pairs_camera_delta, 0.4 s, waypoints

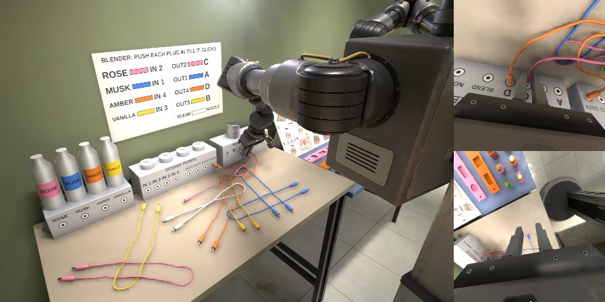R 428 -108 950, 2 89 45, 46 39 -80, 26. L 82 11 1173, -25 66 71, -77 30 -56, 11. Camera 590, -2 -89 -45

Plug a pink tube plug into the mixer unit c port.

R: position x=+0 y=+0 z=+0 | L: position x=-3 y=-2 z=+2 grip=-11
